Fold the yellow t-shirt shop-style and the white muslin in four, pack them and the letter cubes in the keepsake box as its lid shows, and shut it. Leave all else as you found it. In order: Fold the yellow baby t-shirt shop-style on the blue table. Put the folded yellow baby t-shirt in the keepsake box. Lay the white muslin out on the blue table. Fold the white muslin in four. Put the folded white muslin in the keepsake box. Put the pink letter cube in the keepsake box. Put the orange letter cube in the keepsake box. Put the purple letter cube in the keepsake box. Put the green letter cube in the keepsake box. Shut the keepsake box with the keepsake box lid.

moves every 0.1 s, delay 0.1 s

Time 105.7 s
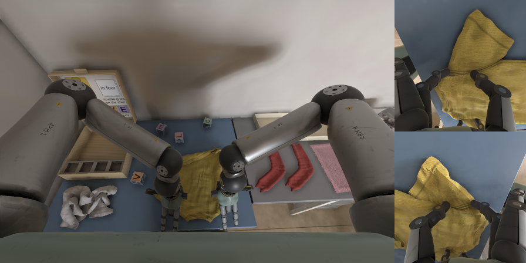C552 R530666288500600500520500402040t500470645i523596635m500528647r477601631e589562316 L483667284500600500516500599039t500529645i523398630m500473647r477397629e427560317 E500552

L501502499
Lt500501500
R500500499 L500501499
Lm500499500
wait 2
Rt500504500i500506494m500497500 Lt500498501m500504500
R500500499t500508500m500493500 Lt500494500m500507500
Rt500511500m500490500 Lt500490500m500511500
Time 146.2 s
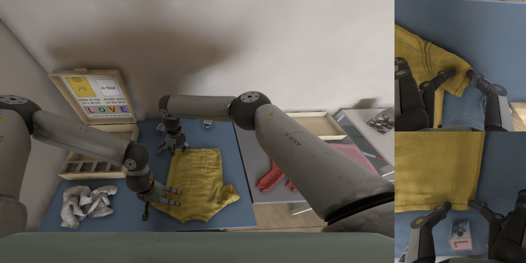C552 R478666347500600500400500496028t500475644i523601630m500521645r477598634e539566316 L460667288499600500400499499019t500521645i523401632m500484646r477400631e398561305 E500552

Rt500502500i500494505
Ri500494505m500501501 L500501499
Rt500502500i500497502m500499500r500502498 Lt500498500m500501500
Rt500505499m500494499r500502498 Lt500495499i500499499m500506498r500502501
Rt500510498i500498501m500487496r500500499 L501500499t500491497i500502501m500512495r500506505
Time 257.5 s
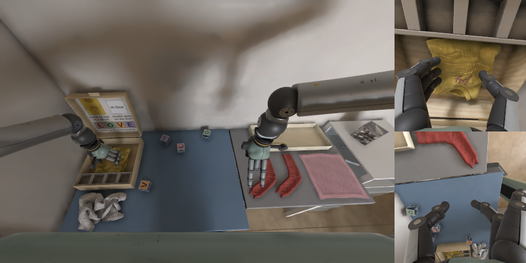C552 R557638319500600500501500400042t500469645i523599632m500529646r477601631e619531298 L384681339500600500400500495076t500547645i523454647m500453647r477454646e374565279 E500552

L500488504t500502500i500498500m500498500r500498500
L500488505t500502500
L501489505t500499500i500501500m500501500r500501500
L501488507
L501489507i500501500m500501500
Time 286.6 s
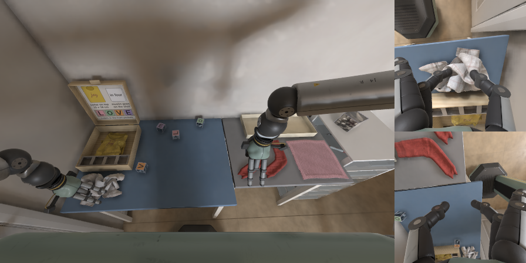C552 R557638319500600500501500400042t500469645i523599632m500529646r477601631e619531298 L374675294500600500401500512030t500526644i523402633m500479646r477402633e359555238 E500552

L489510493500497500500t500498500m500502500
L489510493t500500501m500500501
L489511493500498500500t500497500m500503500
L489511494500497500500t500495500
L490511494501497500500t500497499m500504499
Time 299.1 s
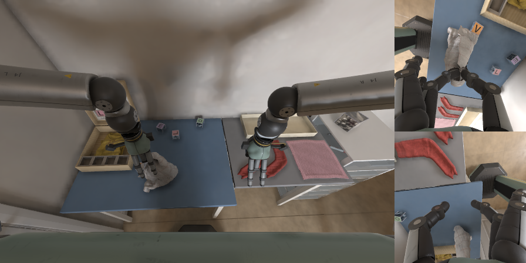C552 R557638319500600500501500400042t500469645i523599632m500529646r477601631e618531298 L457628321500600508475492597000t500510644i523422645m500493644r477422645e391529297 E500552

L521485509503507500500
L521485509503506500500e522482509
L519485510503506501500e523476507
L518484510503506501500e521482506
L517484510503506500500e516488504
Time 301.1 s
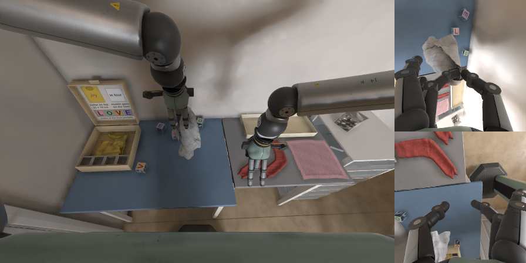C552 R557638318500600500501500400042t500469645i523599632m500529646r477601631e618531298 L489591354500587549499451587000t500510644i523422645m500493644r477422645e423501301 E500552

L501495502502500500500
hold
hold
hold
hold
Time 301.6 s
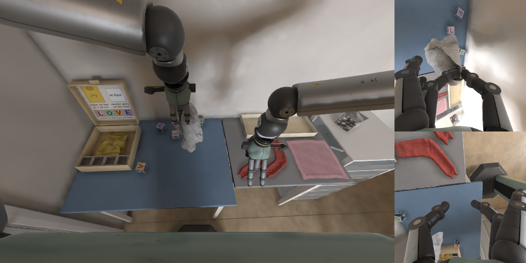C552 R557638318500600500501500400042t500469645i523599632m500529646r477601631e618531298 L489590354500586550499450586000t500510644i523422645m500493644r477422645e424501301 E500552

L498500498
L497500498
hold
hold
hold
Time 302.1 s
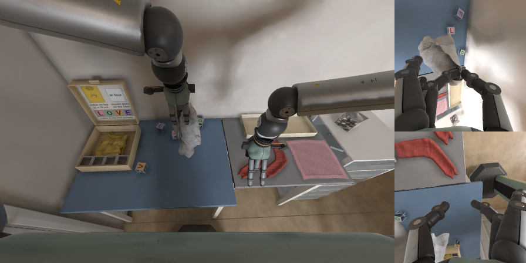C552 R557638318500600500501500400042t500469645i523599632m500529646r477601631e618531298 L489591354500586550499450586000t500510644i523422645m500493644r477422645e423501301 E500552

hold
hold
hold
hold
hold
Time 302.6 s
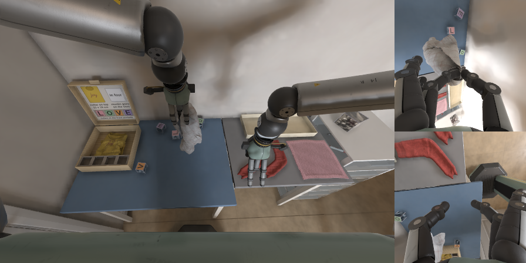C552 R557638318500600500501500400042t500469645i523599632m500529646r477601631e618531298 L489591354500586550499450586000t500510644i523422645m500493644r477422645e423501301 E500552

hold
hold
hold
hold
hold
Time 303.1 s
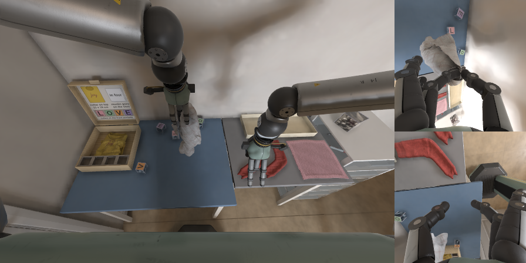C552 R557638318500600500501500400042t500469645i523599632m500529646r477601631e618531298 L489591354500586550499450586000t500510644i523422645m500493644r477422645e423501301 E500552

hold
hold
hold
hold
hold
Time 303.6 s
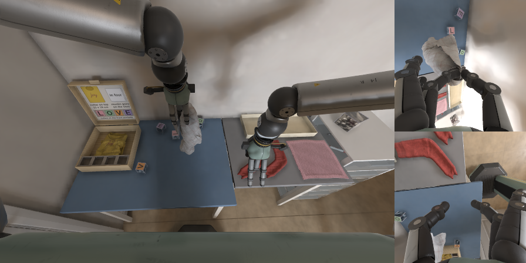C552 R557638318500600500501500400042t500469645i523599632m500529646r477601631e618531298 L489591354500586550499450586000t500510644i523422645m500493644r477422645e423501301 E500552

hold
hold
hold
hold
hold
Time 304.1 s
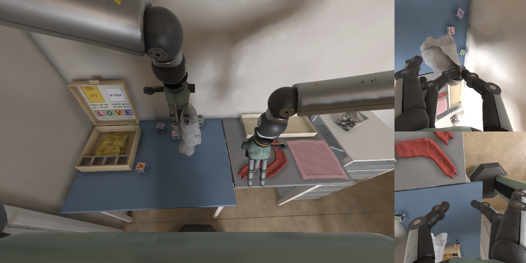C552 R557638318500600500501500400042t500469645i523599632m500529646r477601631e618531298 L489591354500586550499450586000t500510644i523422645m500493644r477422645e423501301 E500552

hold
hold
hold
hold
hold
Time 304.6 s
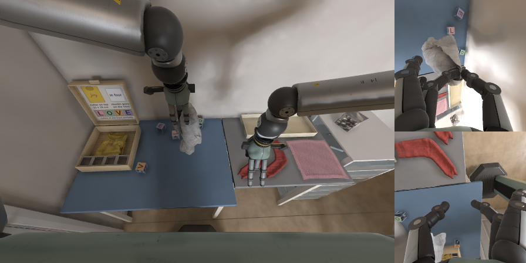C552 R557638318500600500501500400042t500469645i523599632m500529646r477601631e618531298 L489591354500586550499450586000t500510644i523422645m500493644r477422645e423501301 E500552

hold
hold
hold
hold
hold
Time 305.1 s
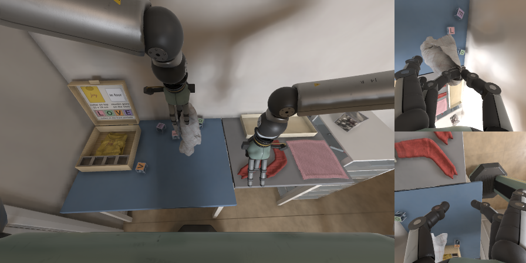C552 R557638318500600500501500400042t500469645i523599632m500529646r477601631e618531298 L489591354500586550499450586000t500510644i523422645m500493644r477422645e423501301 E500552

hold
hold
hold
hold
hold
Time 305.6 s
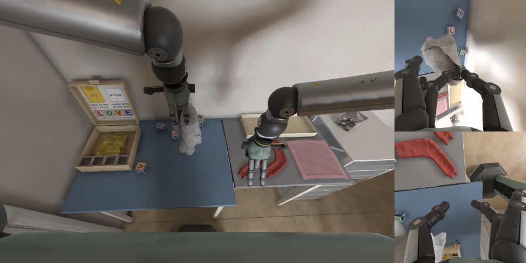C552 R557638318500600500501500400042t500469645i523599632m500529646r477601631e618531298 L489591354500586550499450586000t500510644i523422645m500493644r477422645e423501301 E500552

hold
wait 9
L505504509
L511509518
L513512521
L512513521
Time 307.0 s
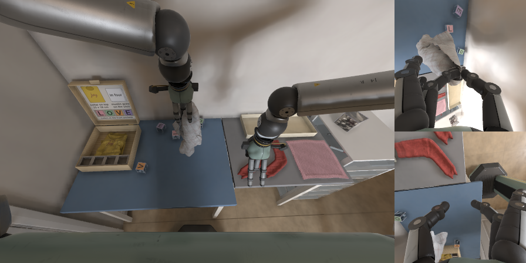C552 R557638319500600500501500400042t500469645i523599632m500529646r477601631e618531298 L493595362500587550499450587000t500510644i523422645m500493644r477422645e428504304 E500552

L510513518
L509514515e516510509
L509515513
L508515511
L508516509
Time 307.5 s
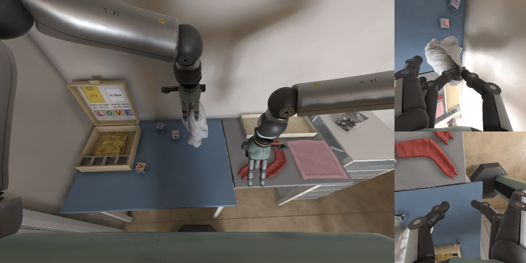C552 R557638318500600500501500400042t500469645i523599632m500529646r477601631e618531298 L498603370500587550499450587000t500510644i523422645m500493644r477422645e436510309 E500552

L507517508500500500500
L506519506
L505519504
L505520502
L505522501
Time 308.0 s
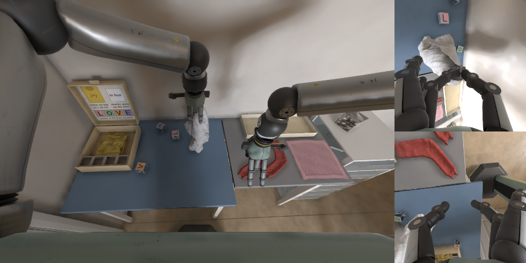C553 R557638318500600500501500400042t500469645i523599632m500529646r477601631e618531298 L502614373499587550499450587000t500510644i523422645m500493644r477422645e441518313 E500552

L503523500
L501523499
L500521497
L499519495499500500500e505510503
L498518490498500500500
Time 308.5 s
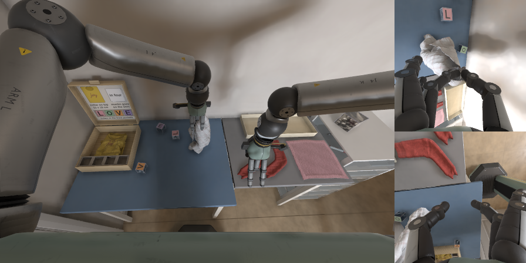C553 R557638318500600500501500400042t500469645i523599632m500529646r477601631e618531298 L504626373499587549499451587000t500510644i523422645m500493644r477422645e444525315 E500552

L498516487
L498516484499500500500
L498516482498500500500
L498516480498500500500
L498515479498500500500
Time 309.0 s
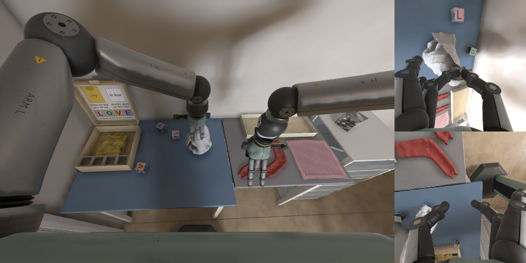C552 R557638318500600500501500400042t500469645i523599632m500529646r477601631e618531298 L503635365499589546499454589000t500510644i523422645m500493644r477422645e444529317 E500552

L498515477
L498514476499500500500
L498514477498500500500
L498515477e502509502
L498515478498500499500e503506501
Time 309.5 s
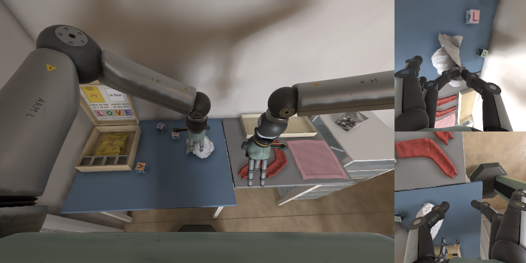C552 R557638318500600500501500400042t500469645i523599632m500529646r477601631e618531298 L503644353499590544499456590000t500510644i523422645m500493644r477422645e445534318 E500552

L499515479498500499500e503508501
L498515481498500500500
L498515481497500500500
L498515482496500500500
L498516481496500500500
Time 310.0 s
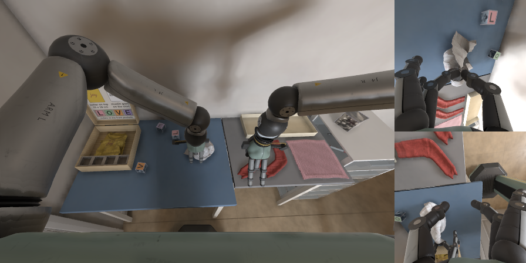C552 R557638318500600500501500400042t500469645i523599632m500529646r477601631e618531298 L502654342500593538499462593000t500510644i523422645m500493644r477422645e446538319 E500552

L498515481497500500500
L499514482497500500500
L499515481497500500500
L498515480497500500500
L498515481496500500500
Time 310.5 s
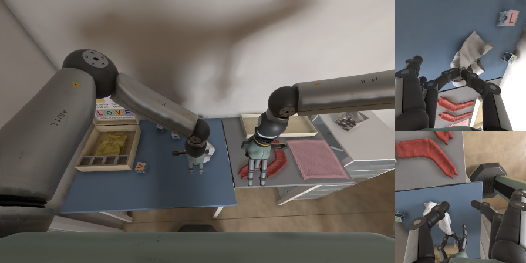C552 R557638318500600500501500400042t500469645i523599632m500529646r477601631e618531298 L502661332500594533499467594000t500510644i523422645m500493644r477422645e447545319 E500552

L498514482497500500500
L498514481497500500500
L498514481497500500500
L498514480496500500500e503510500
L499514480496500500500e503509501
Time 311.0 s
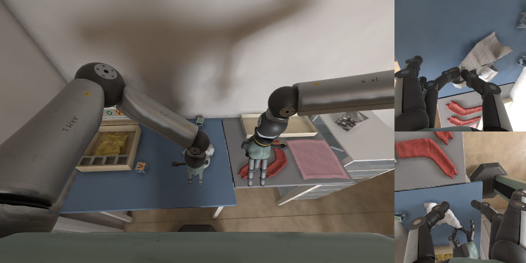C552 R557638318500600500501500400042t500469645i523599632m500529646r477601631e618531298 L502670323499596527499473596000t500510644i523422645m500493644r477422645e449552319 E500552

L499514480497500499500
L498514480497500500500
L497513480497500500500
L498513480497500500500e496518499
L498513479497500500500e492524498
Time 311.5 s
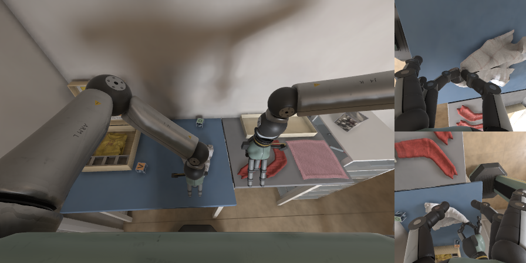C552 R557638318500600500501500400042t500469645i523599632m500529646r477601631e618531298 L501678312500598521499479598000t500510644i523422645m500493644r477422645e449560319 E500552

L498513480497500500500
L498513479497500500500
L498512480497500500500
L498512479497500500500
L498511481498500499500
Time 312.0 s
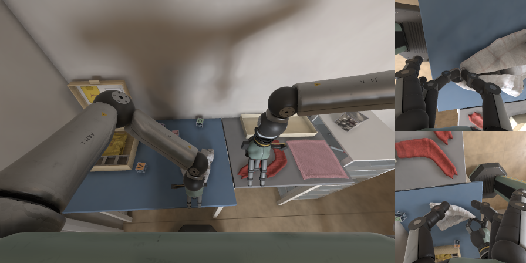C552 R557638319500600500501500400042t500469645i523599632m500529646r477601631e618531298 L501685301499599515499485599000t500510644i523422645m500493644r477422645e449569317 E500552

L499507487
L499502495499500500500
hold
hold
hold
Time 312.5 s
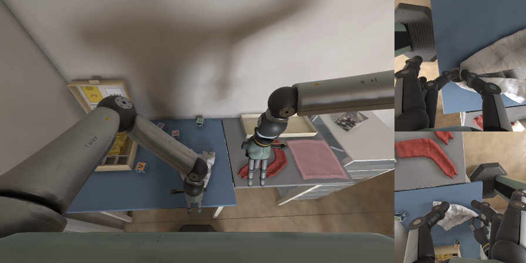C552 R557638319500600500501500400042t500469645i523599632m500529646r477601631e618531298 L501687298500599514499486599000t500510644i523422645m500493644r477422645e449571317 E500552

hold
L498494499497500500500t500493497i500498499m500511495r500498499
L498488499494501500500t500497499i500489494m500505498r500489494
L498484500494501500500t500506501i500483490m500494502r500480488
L498483500495500500500t500505501i500483489
L498483500495499500500t500509501i500485489m500489502r500488492
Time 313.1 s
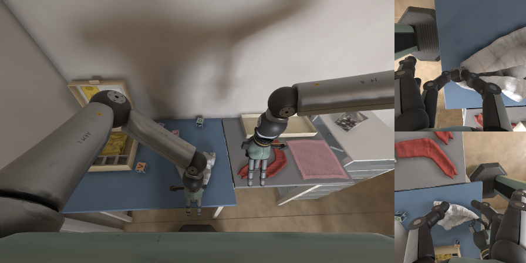C552 R557638319500600500501500400042t500469645i523599632m500529646r477601631e618531298 L500681298500600505499495600006t500513644i523408637m500490646r477406636e446566318 E500552

L498483501496500500500t500503501i500490492m500496501r500492494
L498486501497500500500t500504500m500495500r500494495
L497489502t500506500m500494500
L495491503t500509500m500491500
L494491505t500509500m500491500
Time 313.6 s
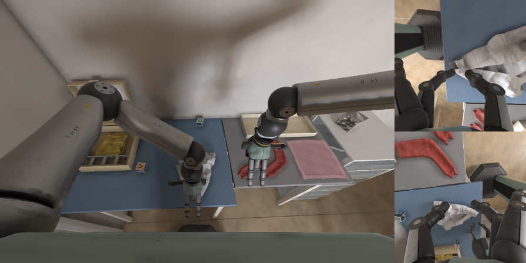C552 R557638319500600500501500400042t500469645i523599632m500529646r477601631e618531298 L499674299500600501499499600023t500521645i523398629m500480647r477398629e442561319 E500552

L493491508t500507500
L491492509e490488501
L490492510
L490492511
L490493512
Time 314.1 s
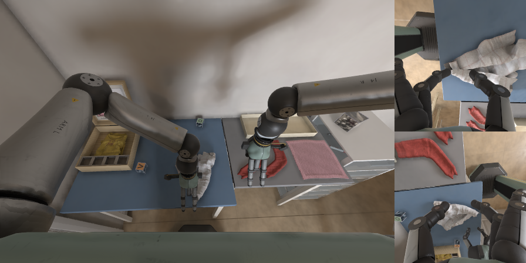C552 R557638319500600500501500400042t500469645i523599632m500529646r477601631e618531298 L495670305500600501499499600036t500528645i523398629m500474646r477397629e436556319 E500552

L489493513
L488494513
L488494513
L488495514
L488495514
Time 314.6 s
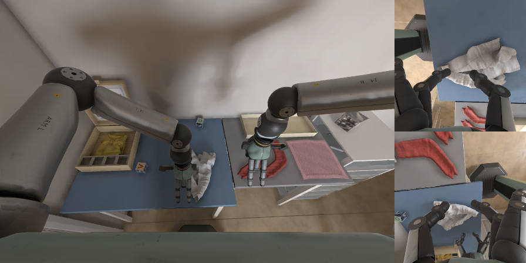C552 R557638318500600500501500400042t500469645i523599632m500529646r477601631e618531298 L489667313500600501499499600036t500528645i523398629m500474646r477397629e429552318 E500552

L488495513
L489495512
L489496510
L489496510
L490496511
